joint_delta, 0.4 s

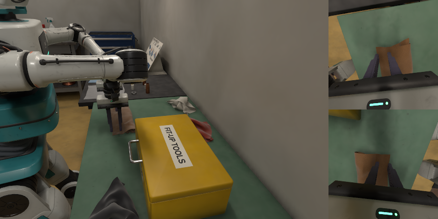R joints 90 10 -111 105 84 -70 18, 349 5 14, 1 0 -100, -98 21 -1, 30. L joints 93 48 -116 119 -101 68 150, 376 203 15, 1 0 -100, 98 -21 1, 30. Torso joints 360. Base. Camera 215 -765 511, 40 79 -46, 90 -43 3

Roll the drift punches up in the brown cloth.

R497502501497503502494501 L507505504506511510497501 B500500500
